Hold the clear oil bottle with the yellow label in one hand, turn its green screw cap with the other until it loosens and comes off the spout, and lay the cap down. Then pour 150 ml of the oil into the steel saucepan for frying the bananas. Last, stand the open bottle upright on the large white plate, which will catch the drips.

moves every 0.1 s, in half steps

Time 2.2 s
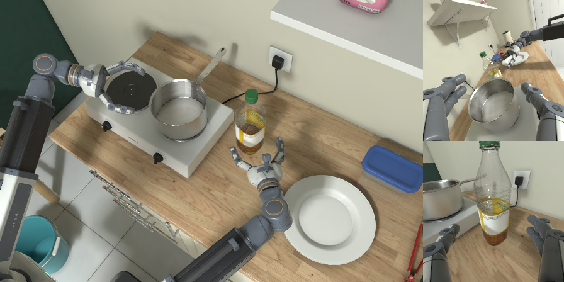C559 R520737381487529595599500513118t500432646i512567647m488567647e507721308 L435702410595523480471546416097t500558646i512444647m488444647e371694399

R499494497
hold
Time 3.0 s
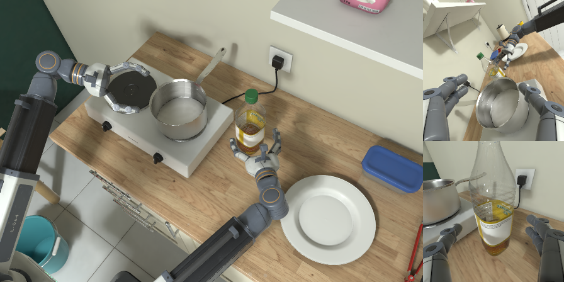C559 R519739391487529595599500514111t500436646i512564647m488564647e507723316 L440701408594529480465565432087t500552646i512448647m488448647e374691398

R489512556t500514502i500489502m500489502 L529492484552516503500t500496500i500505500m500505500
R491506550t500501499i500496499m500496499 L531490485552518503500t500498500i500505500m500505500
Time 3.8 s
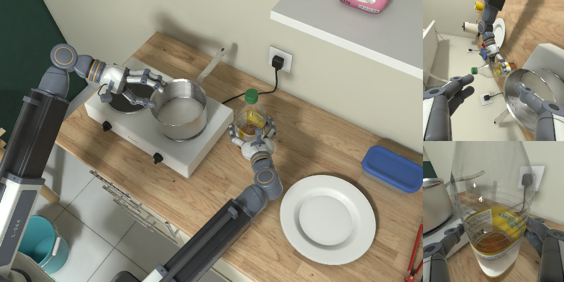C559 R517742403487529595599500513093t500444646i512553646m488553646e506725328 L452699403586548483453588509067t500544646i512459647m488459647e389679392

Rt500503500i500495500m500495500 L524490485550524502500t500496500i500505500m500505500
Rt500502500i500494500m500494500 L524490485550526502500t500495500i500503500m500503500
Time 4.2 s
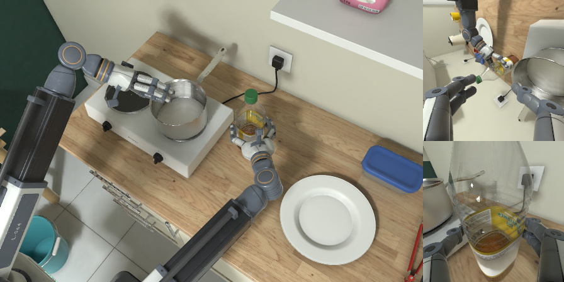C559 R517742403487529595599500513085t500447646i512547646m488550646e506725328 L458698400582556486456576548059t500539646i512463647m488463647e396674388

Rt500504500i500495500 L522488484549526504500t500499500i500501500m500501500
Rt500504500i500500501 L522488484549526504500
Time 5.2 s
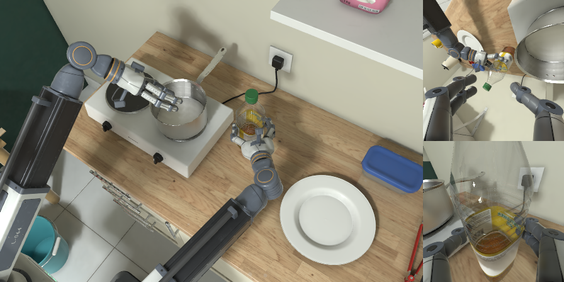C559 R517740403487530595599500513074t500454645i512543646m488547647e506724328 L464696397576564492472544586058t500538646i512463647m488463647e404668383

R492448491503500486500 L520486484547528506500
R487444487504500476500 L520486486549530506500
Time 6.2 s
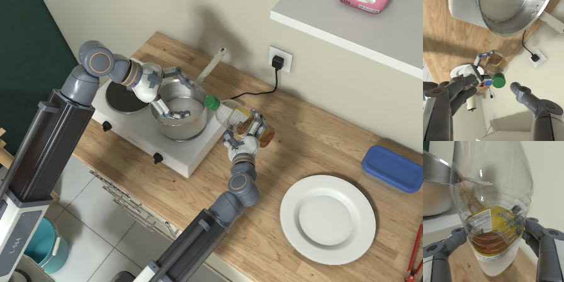C559 R511727397505524597580441511074t500454645i512543646m488547647e490716320 L474689390567574507526468591058t500538646i512463647m488463647e418657370

R491494490503500478500 L506488494520516505500
R492494493503500484500 L504490493514512503500
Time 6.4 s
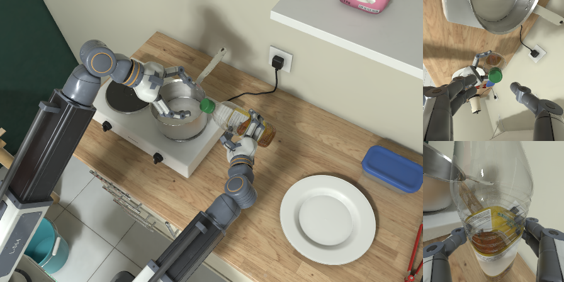C559 R510727396507522597575435510074t500454645i512543646m488547647e489716319 L475688390566575508531463587058t500538646i512463647m488463647e419656369

L502494494508506501500
hold
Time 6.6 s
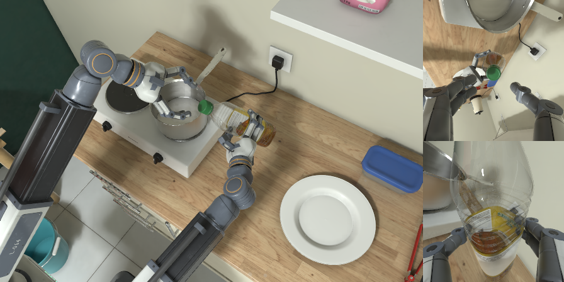C559 R510727396507522597574433510074t500454645i512543646m488547647e488717318 L475688390566574509533461586058t500538646i512463647m488463647e420655368

R499496497
R499496497501500498500 L496496499
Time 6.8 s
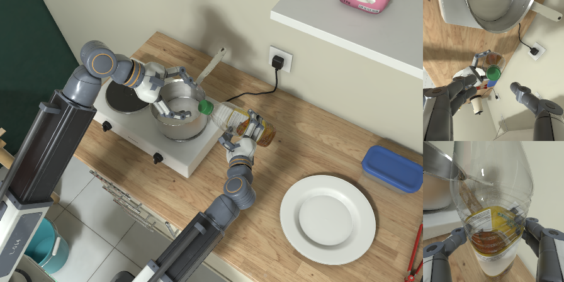C559 R510727396507522597574433510074t500454645i512543646m488547647e488717318 L475688390566574509533461586058t500538646i512463647m488463647e420655368

hold
hold
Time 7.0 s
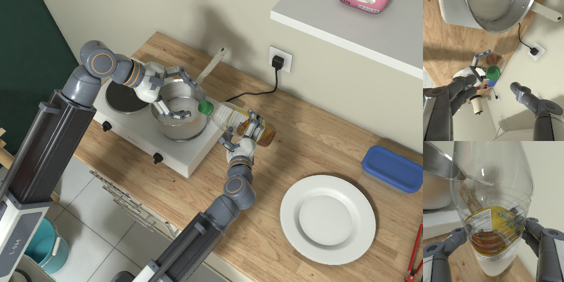C559 R510727396507521597574433510074t500454645i512543646m488547647e488717318 L475688390566574509533461586058t500538646i512463647m488463647e419655368

L505506498
L513518498
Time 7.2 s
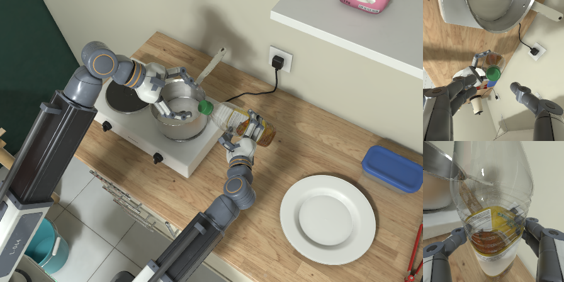C559 R510727396507522597574433510074t500454645i512543646m488547647e488717318 L476689390566574509533461586058t500538646i512463647m488463647e420656368

L519528500502498501500t500496500i500503500m500503500
L523534501t500497500
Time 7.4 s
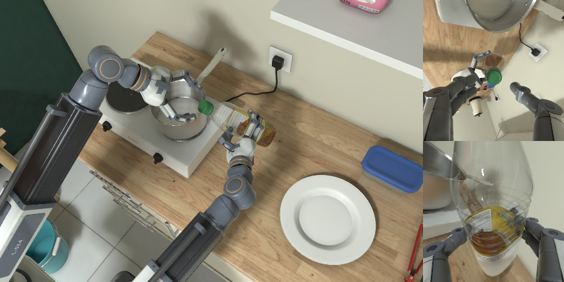C559 R510727396507522597574433510074t500454645i512543646m488547647e488717318 L478693390566575510532460586055t500536646i512464647m488464647e422658368

L525532500503498499500t500494499i500505499m500505499
L523528501t500485497i500512498m500511498
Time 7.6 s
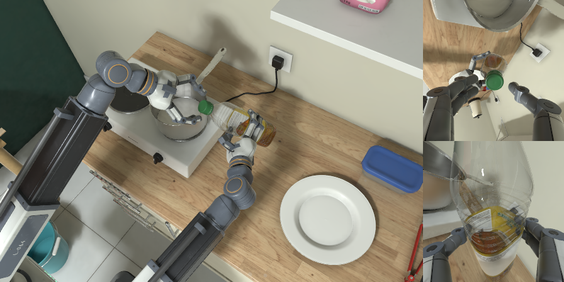C559 R510727396507522597574433510074t500454645i512543646m488547647e488717318 L482697391566574511531459586049t500533645i512467646m488467646e424662368

L516520501t500498500i500501500m500501500
L513512500t500490498i500508499m500508499
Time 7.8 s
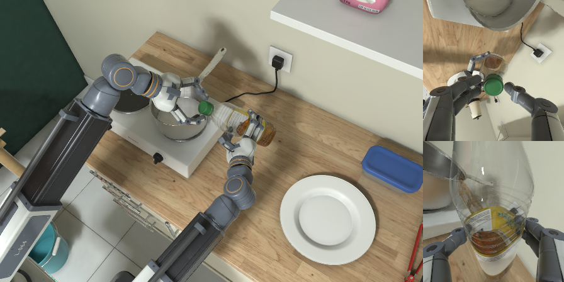C559 R510727396507521597574433510074t500454645i512543646m488547647e488717318 L483699391566574511531459586040t500528644i512471646m488471646e426664368

Lt500504501i500498501m500499501
L501500498t500503501i500499501m500499501
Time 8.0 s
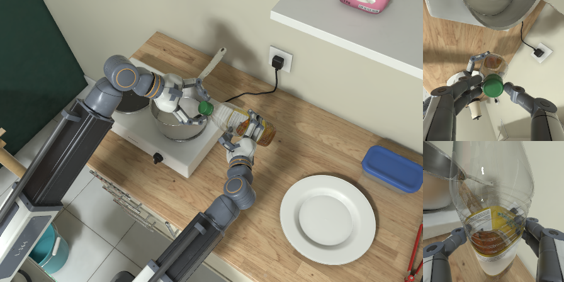C559 R510727396507521597574433510074t500454645i512543646m488547647e488717318 L484700391566574511531459586038t500527644i512472646m488472646e427665368

Lt500499502i500502501m500502501
Lm500504501
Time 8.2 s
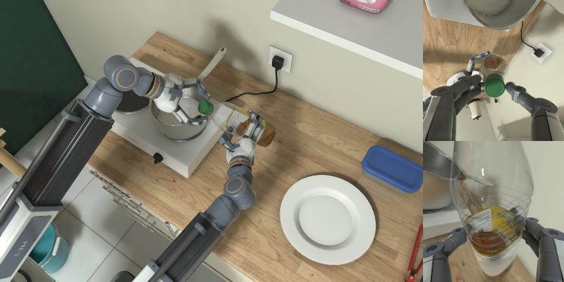C559 R510727396507521597574433510074t500454645i512543646m488547647e488717318 L484700391566574511531459586039t500528646i512472647m488472647e427665368

Li500505500m500505500
Lt500494500i500505500m500505500
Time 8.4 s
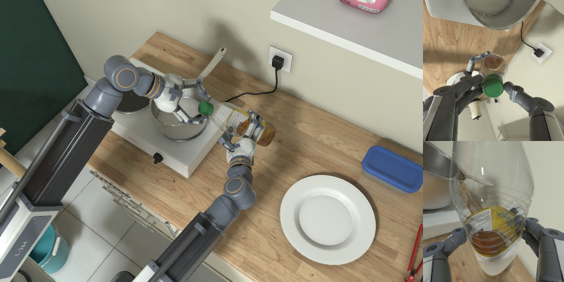C559 R510727396507521597574433510074t500454645i512543646m488547647e488717318 L484700391566574511531459586033t500526646i512475647m488475647e427665368

Lt500499500i500505500m500506500
Li500505500
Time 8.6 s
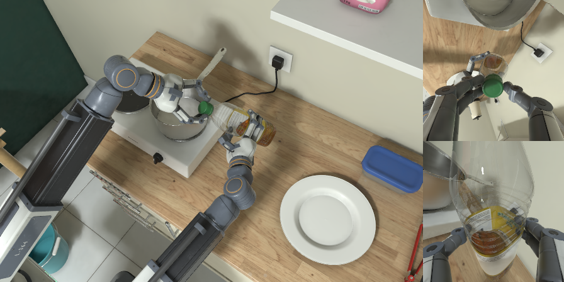C559 R510727396507521597574433510074t500454645i512543646m488547647e488717318 L484700391566574511531459586031t500525646i512477647m488477647e427665368

Lt500492498i500504499m500504499
Lt500479492i500511496m500511496
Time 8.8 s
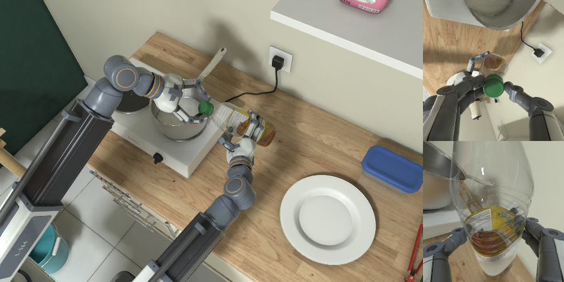C559 R510727396507521597574433510074t500454645i512543646m488547647e488717318 L484700391566574511531459586029t500525646i512478647m488478647e427665368

Lt500468485i500519492m500520492
Lt500467483i500523490m500523490
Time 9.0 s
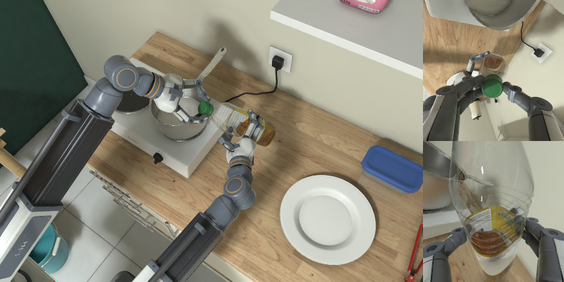C559 R510727396507521597574433509074t500454645i512543646m488547647e488717318 L484700391566574511531459586027t500522645i512478646m488478647e427665368

Lt500469484i500524490m500524490
Lt500469485
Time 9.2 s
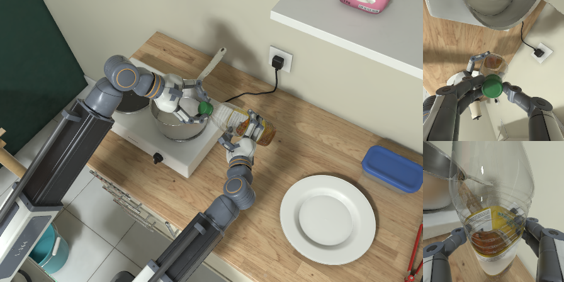C559 R510727396507521597574433509074t500454645i512543646m488547647e488717318 L484700391566574511531459586026t500522645i512478646m488478646e427665368

hold
hold
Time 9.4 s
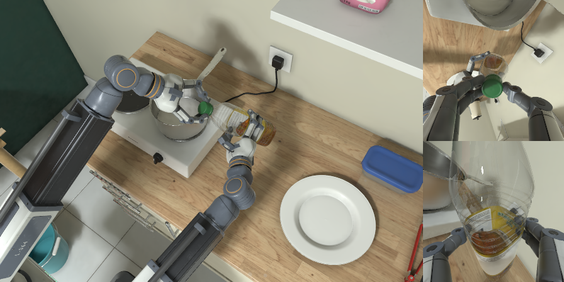C559 R510727396507521597574433509074t500454645i512543646m488547647e488717318 L484700391566574511531460586026t500522645i512478646m488478646e427665368

L496496499494494498500
L496496499486486497500
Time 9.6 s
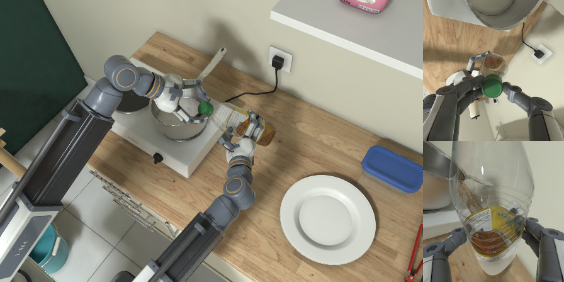C559 R510727396507521597573433509074t500454645i512543646m488547647e488717318 L484700391566574511528462588026t500522645i512478646m488478646e427665368

L499496497478474497500
L499496497468464495500
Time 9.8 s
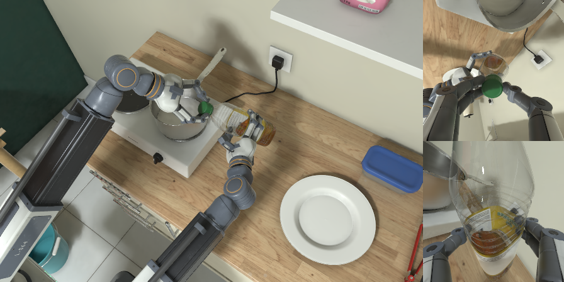C559 R510727396506522597573433510074t500454645i512543646m488546647e488717318 L484700391566574511518470594026t500521645i512479646m488478646e427665368

L499494497456452491500
L496494499446440490500
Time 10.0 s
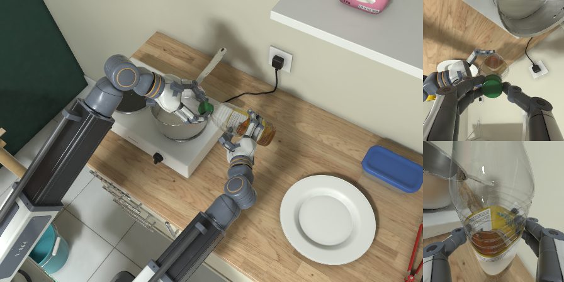C559 R510727396506522597574433511074t500454645i512543646m488546647e488716318 L484700391566574511500486599026t500521645i512478646m488478646e427665369

L497494497438430489500
L499494497432426487500
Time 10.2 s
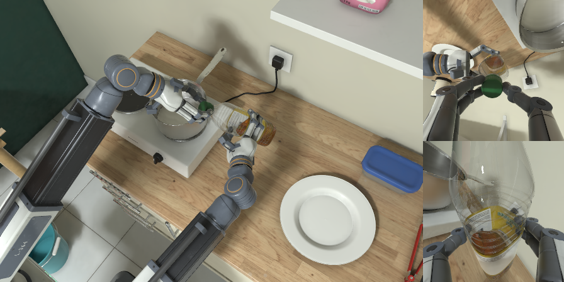C559 R510726396506522597574433510074t500454645i512543646m488546647e488716318 L484699391566574511474509596026t500521645i512478646m488478646e427665368

L498494499432424487500
L498494499432424489500
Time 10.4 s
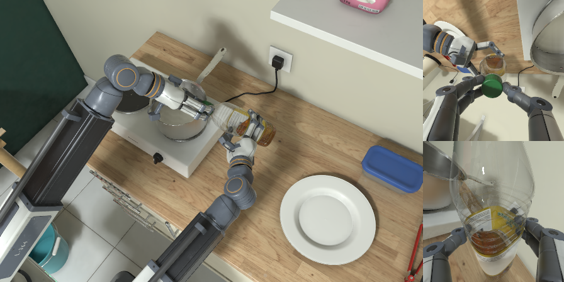C559 R510726396507522597574434510074t500454645i512543646m488546647e488717318 L484699391566574511450533580026t500521645i512478646m488478646e427665368

L499494497430424489500
L498494499431424487500
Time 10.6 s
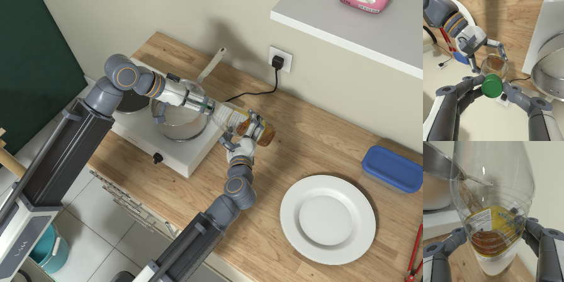C559 R510726396507522597574434510074t500454645i512543646m488546647e488717318 L484699391566574511432553552026t500522645i512478646m488478646e427665368

L497494501432424487500
L498494499432426487500
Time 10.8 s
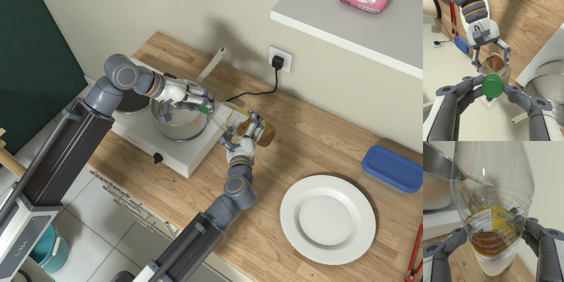C559 R510726396507522597574434510074t500454645i512543646m488546647e488717318 L484699391566574511426562526026t500522645i512478646m488478646e427665369

L498494499432426487500
L498494499432424487500
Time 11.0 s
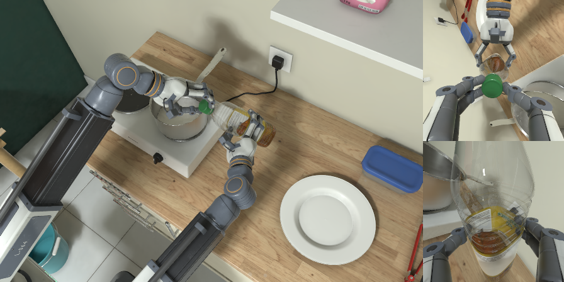C559 R510726396507522597575434510074t500454645i512543646m488546647e488717318 L484699391566574511428567480026t500522645i512478646m488478646e427664369

L496494501432424487500
L496496499432424487500
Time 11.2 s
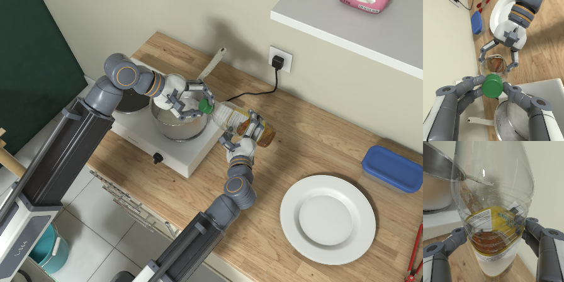C559 R510726396507522597575434510074t500454645i512543646m488546647e488717318 L484699392566574511442560445026t500522645i512478646m488478646e427664369

L496496499432424487500
L496496499432424487500
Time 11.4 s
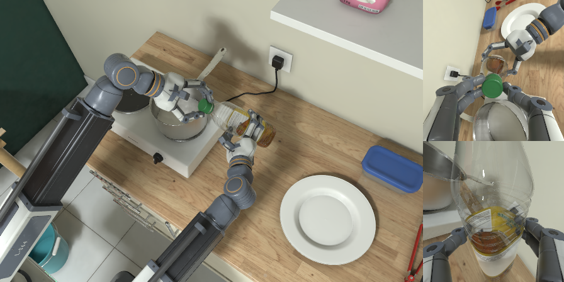C559 R510727396507522597574434510074t500454645i512543646m488546647e488717318 L484699392566574511463545418026t500522645i512478646m488478646e427664369

L496496501432426487500
L496496501432426487500
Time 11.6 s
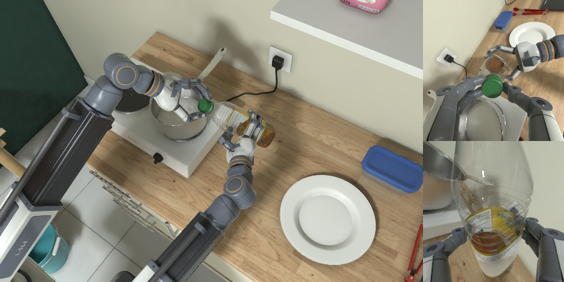C559 R510727396507522597574434510074t500454645i512543646m488546647e488717318 L484699392566574511489523403026t500521645i512478646m488478646e427664369

L496496499432424487500
L497496497432424487500
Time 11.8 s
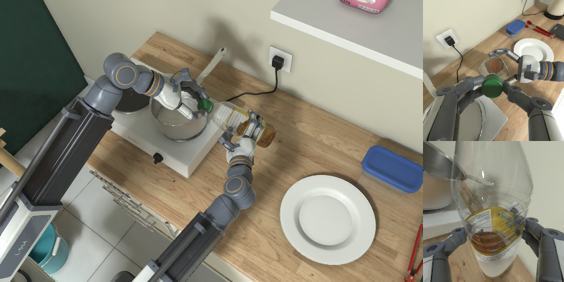C559 R510727396507522597574433510074t500454645i512543646m488546647e488717318 L484699392566574511518498402026t500521645i512478646m488478646e427664369

L497496497432424487500
L494498498432424487500
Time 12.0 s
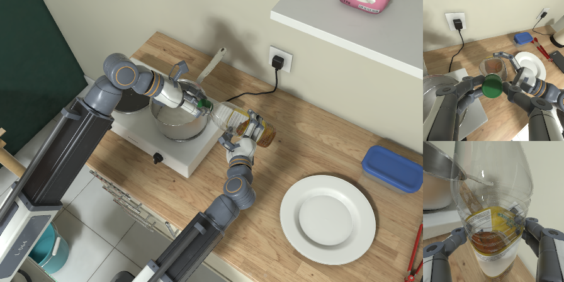C559 R510727396507522597574433510074t500454645i512543646m488546647e488717318 L484699392566574511544474414026t500522645i512478646m488478646e427664369

L494498498432424487500
L495496496432424487500
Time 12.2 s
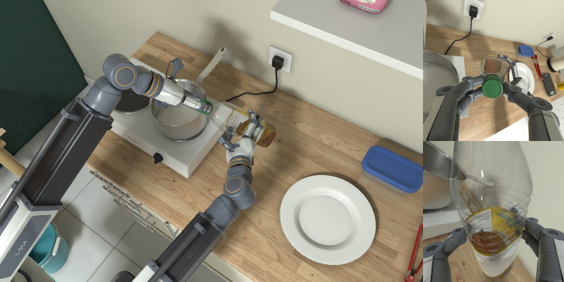C559 R510727396507522597573433510074t500454645i512543646m488546647e488717318 L483699392566574511563453439026t500522645i512478646m488478646e427665369

L497496497432424487500
L497496497432426487500
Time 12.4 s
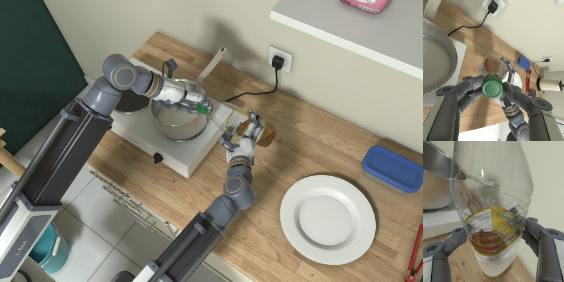C559 R510727396507522597573433510074t500454645i512543646m488546647e488717318 L483699391566574511574438472026t500522645i512478646m488478646e426665369

L495496496440434490500t500470486m500525490
L493494496450446491500
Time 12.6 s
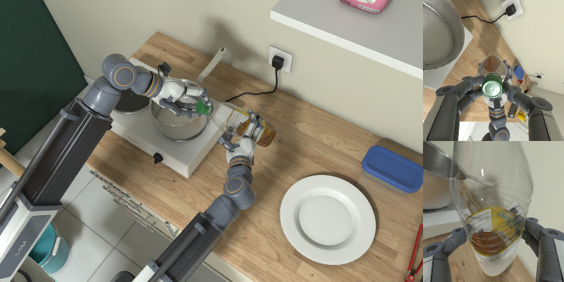C559 R510727396507521597573433509074t500454645i512543646m488546647e488717318 L483699391566574511574433503026t500522645i512478646m488478646e426665369

L493492496462460493500
L494492498474472495500
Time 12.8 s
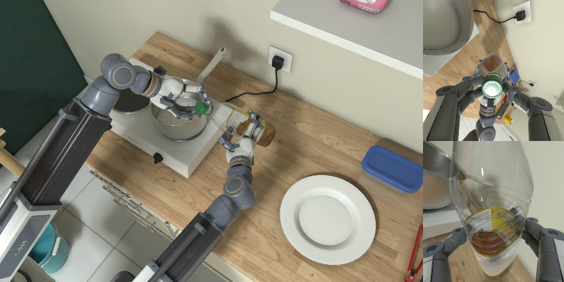C559 R510727396507521597573433510074t500454645i512543646m488546647e488717318 L483698391566574510571433521026t500522645i512478646m488478646e426664369

L496494499486484497500
hold
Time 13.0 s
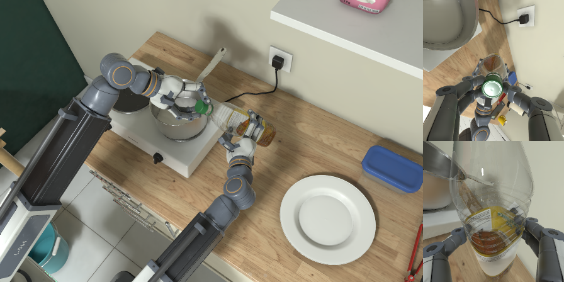C559 R510727396507521597574433509074t500454645i512543646m488546647e488717318 L482698391566574511570434527026t500522645i512478646m488478646e426664369

hold
L483482494
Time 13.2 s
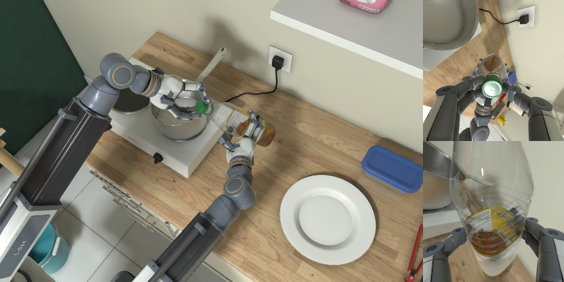C559 R510727396507521597574433510074t500454645i512543646m488546647e488717318 L482698391566574511570434527026t500522645i512478646m488478646e426664369

L465470490501502503500
L448492478504510512500
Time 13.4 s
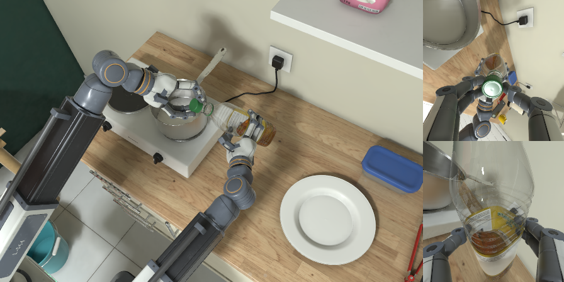C559 R510727396507521597574433509074t500454645i512543646m488546647e488717318 L478695390565575510571435526026t500522645i512478646m488478646e423661368

L438528464509518522500
R499494504499500497500 L439560456511524529500
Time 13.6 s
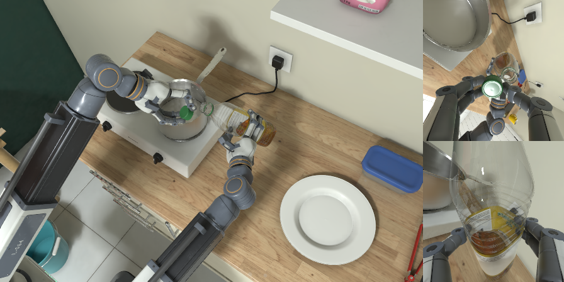C559 R510727396507522597574433510074t500454645i512543646m488546647e488717318 L471700386559580509579441517026t500522645i512478646m488478646e420662365

R497490509496500494500 L443582451512528532500
R494486517494502492500 L444592453514528534500
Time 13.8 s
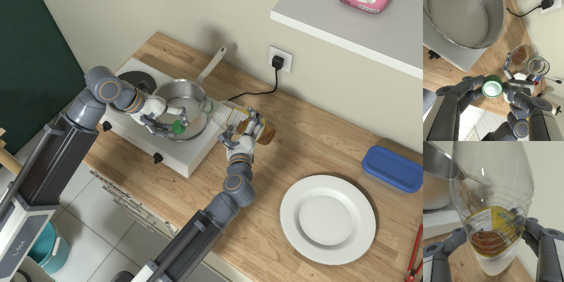C559 R510726397508523597572432511074t500454645i512543646m488546647e488716319 L465710381550586507586450506026t500522645i512478646m488478646e418667362

R494482523494502487500 L442594455515528537500
R494480530493504485500 L443594457515528535500
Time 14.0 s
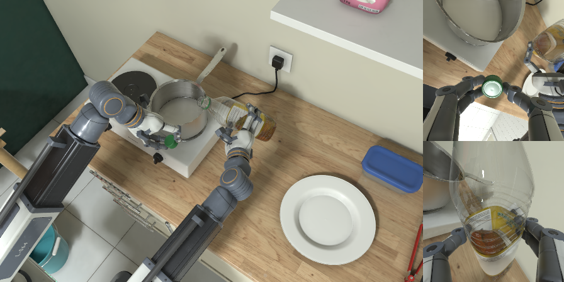C559 R509724400510525596569429512074t500454645i512543646m488546647e487714322 L458720376539592507592462494026t500522645i512478646m488478646e418673357

R493478533491504484500 L444596460515528535500
R490478535491504484500 L448600465512526532500
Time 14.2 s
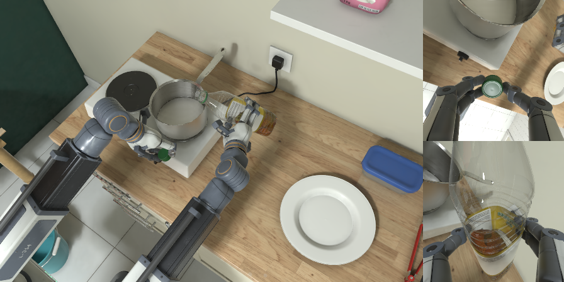C559 R509723404513528595565425514074t500454645i512543646m488546647e485711326 L452731372528596509595474482026t500522645i512478646m488478646e417681352

R492480535493504483500 L455604470512522525500
R490480535493504483500 L467602478509516518500
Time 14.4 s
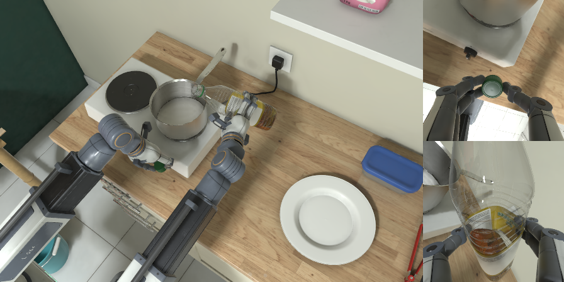C559 R508721408516530594561422515074t500454645i512543646m488546647e484708330 L448743369521597511595482474026t500522645i512478646m488478646e417689348

R491480531493502485500 L477596486506510513500
R491484526494502487500 L487584494504504508500
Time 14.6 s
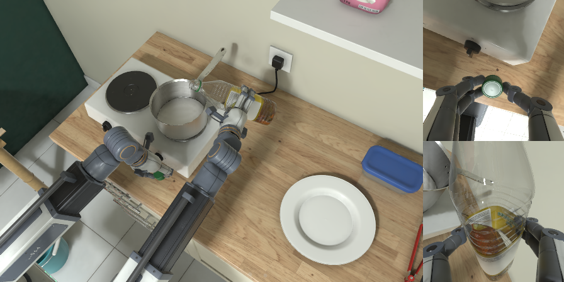C559 R508720412518532593557420517074t500454645i512543646m488546647e482706334 L446753368517598512595487471026t500522645i512478646m488478646e416698346

R492486523495502490500 L493570496502502505500
R492488516496502492500 L497552497
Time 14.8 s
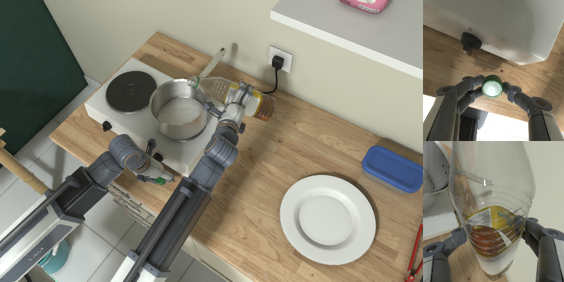C559 R507719414520533592555418518074t500454645i512543646m488546647e481705337 L445761368516598513595488471026t500522645i512478646m488478646e416705345

R494490511498502493500 L499536497
R496492505 L499518497
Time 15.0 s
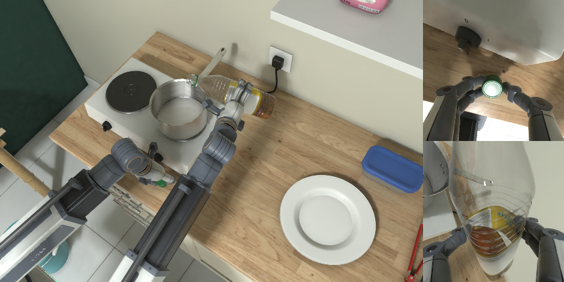C559 R507718415521533592553417518074t500454645i512543646m488546647e480704339 L445764368516598513595488471026t500522645i512478646m488478646e416708345

hold
hold
